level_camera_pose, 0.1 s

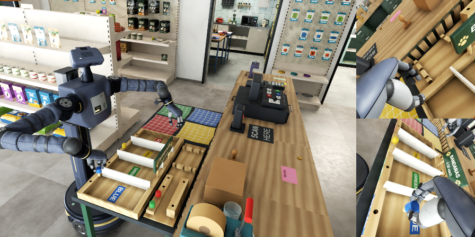R -354 781 865, 2 100 -1, 64 0 77, 18, tips 15 30 124, 24 62 125, 6 64 125, -10 43 56, -22 42 51. L 18 751 1266, -1 100 0, -87 -1 50, 30, tips 15 -24 125, 24 -69 126, 6 -69 126, -10 -40 66, -21 -39 60. Base. Camera 929, 3 49 87, 100 -5 0
R412695466502600499564500577018t500500500i500500500m500500500r500500500l500500500 L505688567499600500413499550030t500500500i500500500m500500500r500500500l500500500 B500500500

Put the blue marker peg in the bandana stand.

R403696469501600499561500580003t501516495i499493498m500491497r499500500 L505688567500600500413499550029
